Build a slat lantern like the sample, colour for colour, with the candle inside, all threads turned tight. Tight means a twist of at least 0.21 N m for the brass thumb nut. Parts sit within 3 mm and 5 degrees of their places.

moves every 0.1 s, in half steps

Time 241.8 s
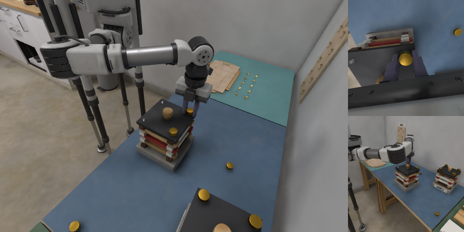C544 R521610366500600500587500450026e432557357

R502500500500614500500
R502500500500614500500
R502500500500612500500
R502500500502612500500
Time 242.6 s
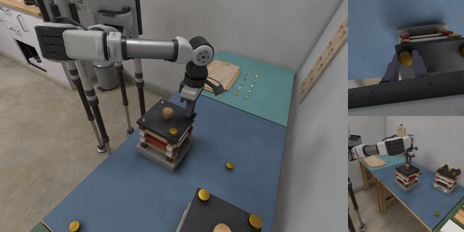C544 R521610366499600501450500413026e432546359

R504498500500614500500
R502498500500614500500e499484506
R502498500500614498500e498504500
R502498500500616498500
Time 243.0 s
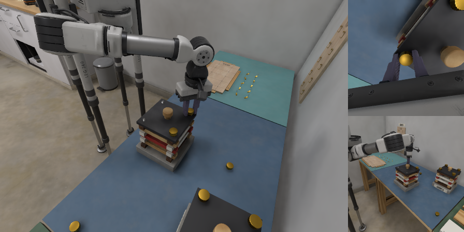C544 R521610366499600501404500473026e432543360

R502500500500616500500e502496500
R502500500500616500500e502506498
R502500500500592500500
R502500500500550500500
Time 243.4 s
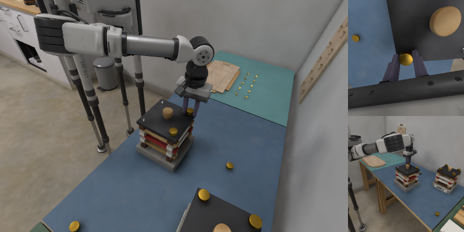C544 R521610366499600501410499544027e432543360

hold
hold
hold
R502500500500502498512
hold
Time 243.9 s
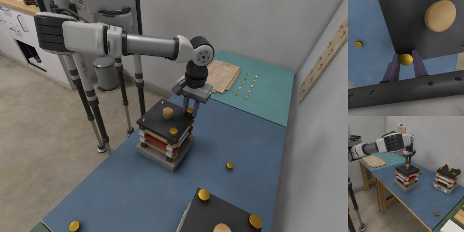C544 R521610366499600501414499550026e432543360

hold
hold
R500486500500498500500
R500464500500494500500
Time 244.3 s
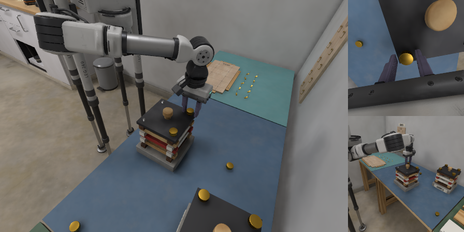C544 R521610366500600501414500550038e432542361

R511440491500482500500
R530426479500464500500
R554442465500448500500
R571478455500440500500e574522487
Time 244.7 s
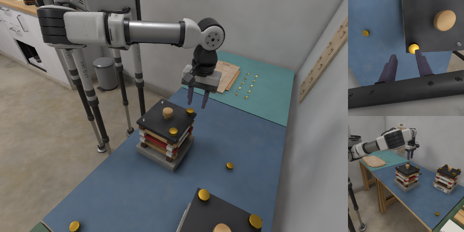C544 R527597362500600501405500531038e437539361

R577516449500438500500e580542484
R575538451500436500500
R567550456498436500500
R562556460498436500500
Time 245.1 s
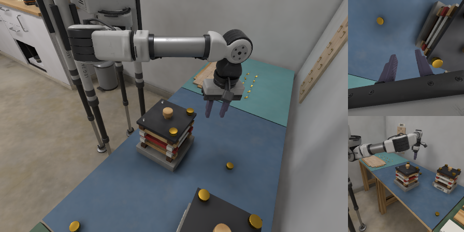C544 R541602353499600501401500487038e452548359

R558562461498436500500
R554566463500436500500
R552570465500436498500
R549572469498436498500
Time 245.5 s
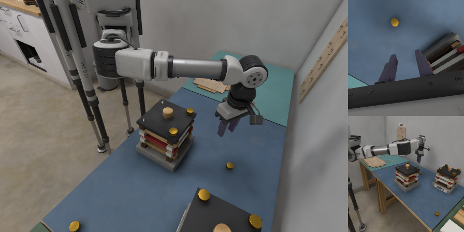C544 R552615345499600502416500446038e464557359

R547578470498436498500
R543586472498436498500
R537592475500440498500
R530594481498444500500
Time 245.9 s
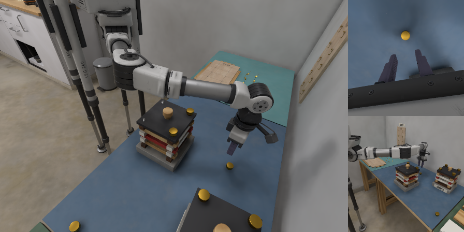C544 R561631340499600501447501415038e474567360

R521584486498456500500
R511566493498468500500
R504540496500482498500
R500518500500490498500
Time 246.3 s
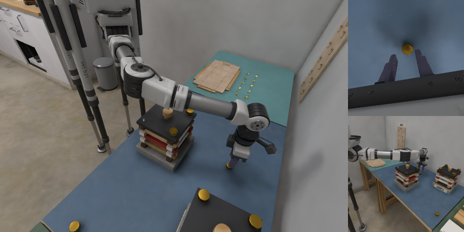C544 R564645338499600501469501405038e478575362

R500504498
hold
hold
R500518498
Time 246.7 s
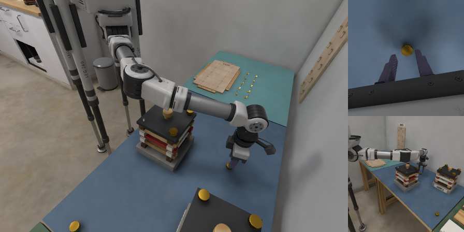C544 R564646338500600501470501405038e478575362

R500538496
R500550496
R502544498
R502526500
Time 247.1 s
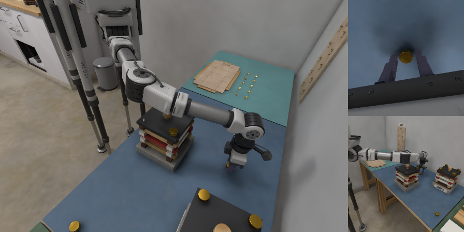C544 R564654337500600501470501405038e479579363

hold
hold
hold
R500500500500502500481
R500500500
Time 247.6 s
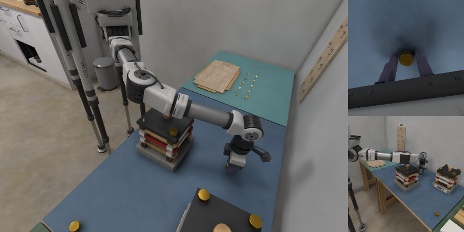C544 R564655337500600501470501405038e479580363

R500500500500500500500
hold
hold
hold
R500488500500498500493
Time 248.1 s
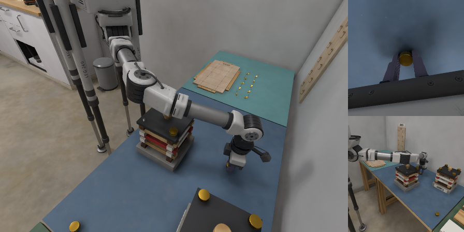C544 R564655337500600501470501405026e479580363

R500466500500496500500
R496436502500488500500
R489410507500476500500
R479396512500464500500
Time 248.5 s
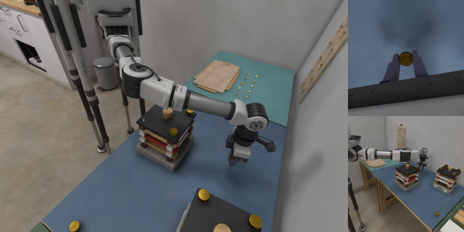C544 R563641338500600501481500402026e477574362

R468396517500458500500
R457400524500454500500
R449406531500450500500
R440412536500446500500
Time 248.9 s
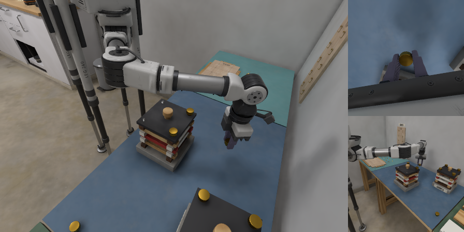C544 R554622343500600500514500401026e467563358

R434418538502444502500
R428424541502444502500
R424430543500442502500
R419436546500440500500e422480496
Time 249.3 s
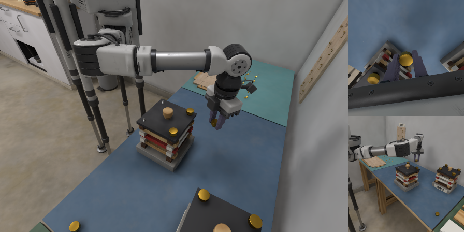C544 R539607351500600500551500414026e452555357

R417440548502440500500
R413448552502442500500
R411456552500444502500
R408464553500444502500
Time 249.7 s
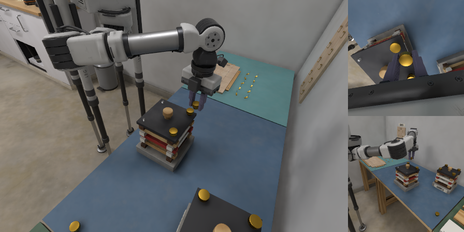C544 R522597361500600500581500441026e435552357

R406470555502444502500e412482518
R404484555502448500500e407480525
R404500557502450500500e407492527
R415522552502456500500e417520522
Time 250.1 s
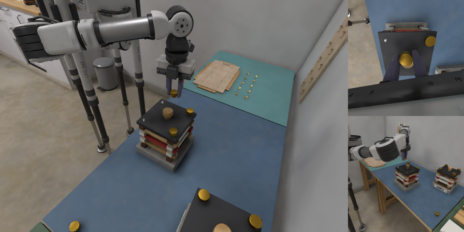C544 R503594373500600500596500473026e417549362

R432542540502462502500e436538514
R453552526502472502500
R477550514502480500500
R491538507500488500500
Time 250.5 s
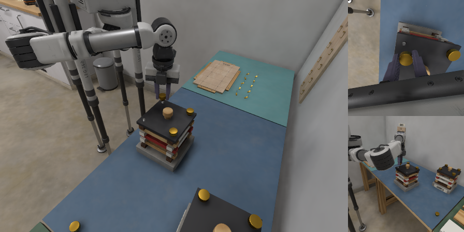C544 R495604377500600501600500491026e407556364

R498520502500494500500
hold
hold
hold
R501500508
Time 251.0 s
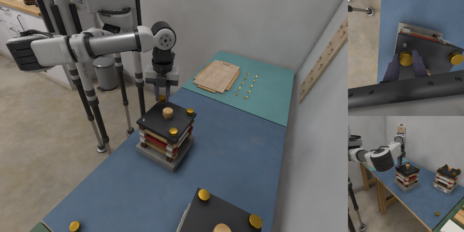C544 R495605378500600501600501493026e407558364

R502500516
R502502520
R502504516
R501508510
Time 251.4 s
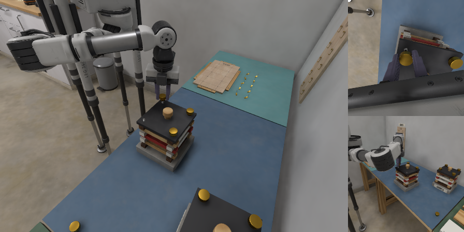C544 R495606381500600501600500493026e408558363

R500512504
R500514500
R500514498
R500512500
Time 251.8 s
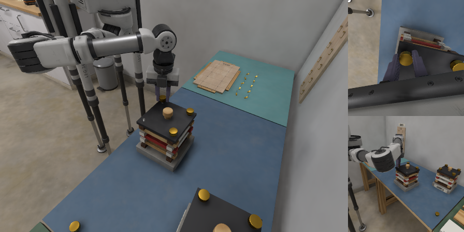C544 R495608381500600501600500493026e408559363

R500508500
R498506498
hold
hold
R498506498500546500500
